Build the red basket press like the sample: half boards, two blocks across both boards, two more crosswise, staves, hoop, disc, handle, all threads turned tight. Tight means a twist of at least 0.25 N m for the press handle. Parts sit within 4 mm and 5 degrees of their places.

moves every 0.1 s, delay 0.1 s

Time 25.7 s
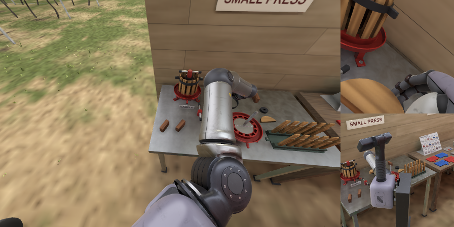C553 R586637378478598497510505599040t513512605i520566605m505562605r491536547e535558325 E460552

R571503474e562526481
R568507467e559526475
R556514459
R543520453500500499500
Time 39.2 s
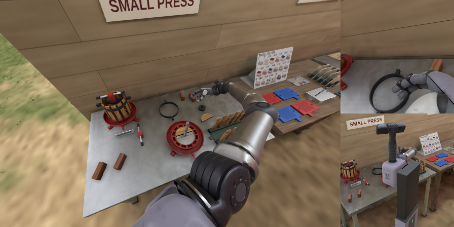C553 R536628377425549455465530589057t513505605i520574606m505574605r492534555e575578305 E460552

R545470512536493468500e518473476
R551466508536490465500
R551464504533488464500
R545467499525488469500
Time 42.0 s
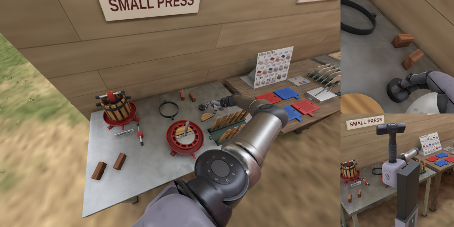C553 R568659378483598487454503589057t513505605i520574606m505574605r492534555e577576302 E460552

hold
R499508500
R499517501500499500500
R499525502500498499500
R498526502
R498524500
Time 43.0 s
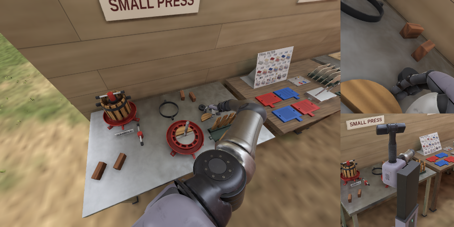C553 R568672378483598487453504588053t513506605i520572606m505571605r492534555e569583310 E460552

Rt500503500i500496500m500495500
Rt500503500i500496500m500495500
Rt500503500i500495500m500495500
Rt500504500i500499500m500495500
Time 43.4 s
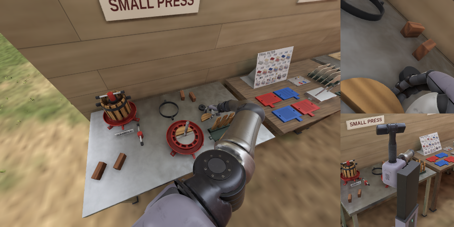C553 R568673378483598487453504588045t513509605i520567606m505565605r492534555e568583310 E460552

Rt500499500m500495500
Rt500500499i500498500m500499500
Rt500508499i499494499m500497499r500500499
Rt501516498i499492499m500495498r500500497
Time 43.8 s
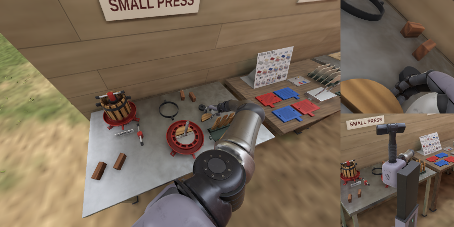C553 R568673378483598487453504588044t513508604i520566606m505562606r492534555e568583310 E460552

Rt501519498i499491499m500493498
Rm500493498
Rt501519497i499489498m500491497r500500498
R500498499t501518497r500500498
Rr500500498
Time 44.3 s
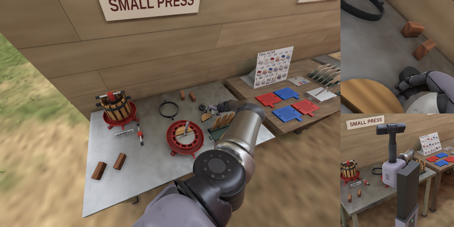C553 R568673378483598487453504588040t513510604i520565606m505561605r492534552e568583310 E460552

hold
Rr500500498
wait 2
R498484497500498500500t502519497r500501498
R496468494500495500500
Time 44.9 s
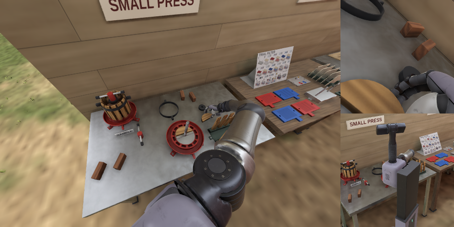C553 R568673378483598487453504588040t512510604i520564605m506561605r492534549e568583310 E460552

R491451484500486501500
R485442472500475501500
R482437463500467500500r500501499e531480463
R480436458499462499500
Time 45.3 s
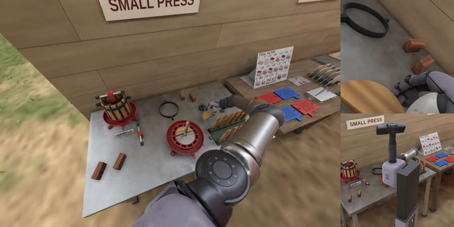C553 R565659374484598485440503580040t513510604i520564605m506561605r492535547e578577301 E460552

R478442454499459499500
R475451449499456499500
R472465443499455500500
R470479438499454500500
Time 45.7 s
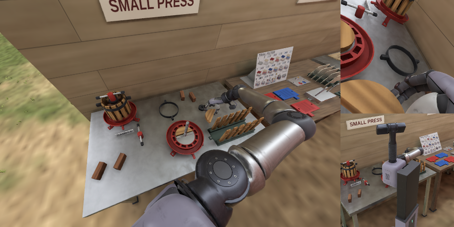C553 R558639359495598480410504544040t513510604i520564605m506561605r492536546e585571290 E460552

R467493434498454500500
R466504431498454500500
R465511429498455500500e502493493
R466514428498455500500
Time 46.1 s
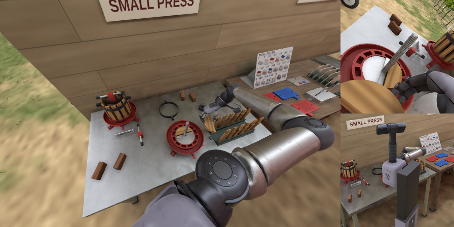C553 R548635337507598480401505491040t513510604i520564605m506561605r492536546e588569283 E460552

R465514428498454500500
R466514429498454500500
R466513436498454500500
R468512446499455500500
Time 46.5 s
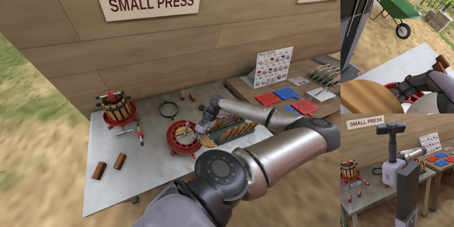C553 R537640312518597486420506440040t513510604i520564605m506561605r492536546e588567282 E460552

R470510463499455500500
R473508481499456500500
R476505504499456500500
R478503522499456500500
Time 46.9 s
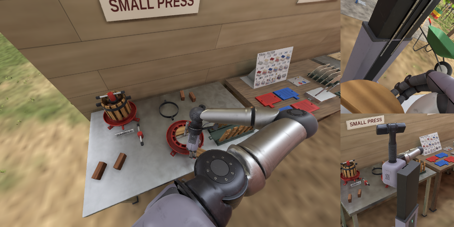C553 R526644298523597498470505405040t513510604i520564605m506561605r492536546e580572298 E460552

R480502537500456500500
R481504542500459500500
R485511538500470500500
R489517528500483500500
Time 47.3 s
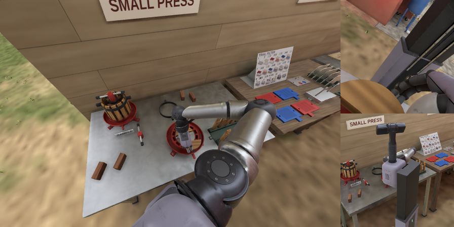C553 R520645308522597508516505401040t513510604i520564605m506561605r492536546e570577310 E460552

R494515515
hold
hold
hold
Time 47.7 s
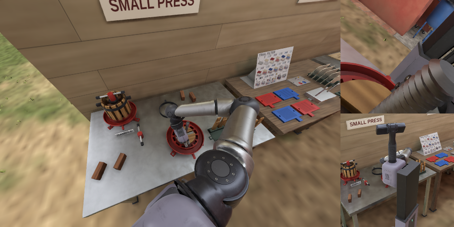C553 R517650316520597511531504405040t513510604i520564605m506561605r492536546e564580315 E460552

R500499499501500499500
R500501501502500499500
R499503502503500499500t503519497m499492498e500506499
R499504503504500499500e499505500
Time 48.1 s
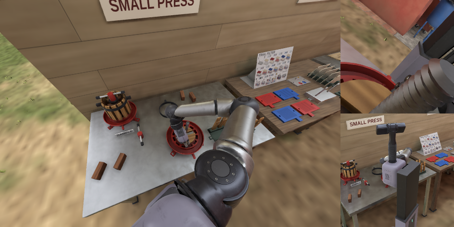C553 R517650316521597512531505405040t513510604i520564605m506561605r492536546e563580315 E460552

R500505503504499499500
R500505503503499499500
R500506502
R500506500501500499500
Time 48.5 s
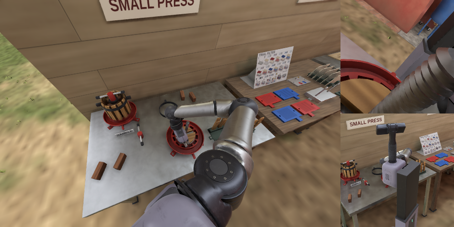C553 R517652318522596516532509406040t514510605i520564605m505560605r492536546e563581315 E460552

R499505499
R499502499
hold
Rt500519497
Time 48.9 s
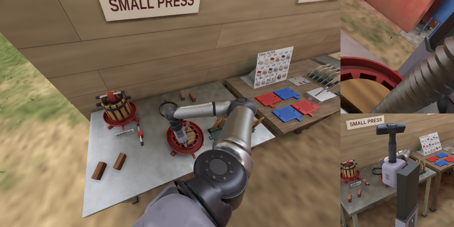C553 R518654318522596517532509406040t514510605i520564605m505560605r492536546e562581315 E460552

hold
hold
hold
hold
hold
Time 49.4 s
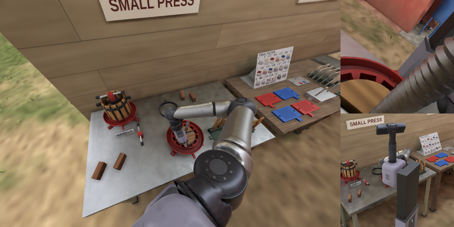C553 R518654318522596517532509406040t513510604i520564605m505560605r492536546e562581315 E460552

R500500500
hold
hold
R499500499
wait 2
R499497499
R499496499
R500496498500502500500
R500499497500503500500
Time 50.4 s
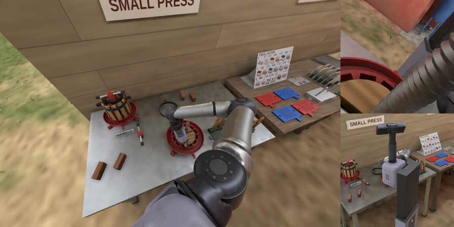C553 R518653318522596517531509405040t513510604i520564605m505560605r492536546e563581315 E460552

R500502497
R500505498
R500505499
R500504499
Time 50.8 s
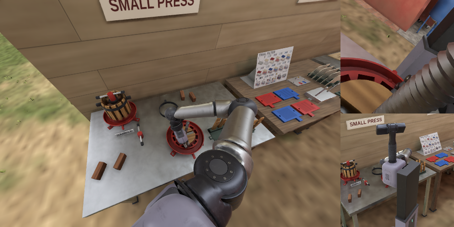C553 R518654318523596516529509405040t512510604i520564605m505560604r492536546e563581315 E460552

R499499500
R499499500
hold
hold
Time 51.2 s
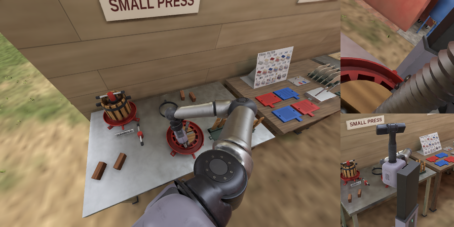C553 R518654317522596516529509405040t512510604i520564605m505560605r492536546e563581315 E460552

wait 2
R500499499t501518498i499491499m500494499
Rt501508500i500496500m500497500
Rt500499500i500501500m500501500
Rt500498500i500501500m500502500
Rt500497500i500503500m500503500
